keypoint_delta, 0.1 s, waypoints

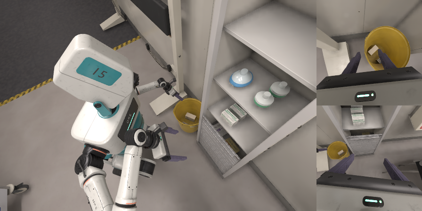R -19 735 231, 56 82 13, 23 0 -97, 116. L 4 1209 811, 51 86 1, 40 -22 -89, 68. Camera 1549, -13 85 52, 99 16 0

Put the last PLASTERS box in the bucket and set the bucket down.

done
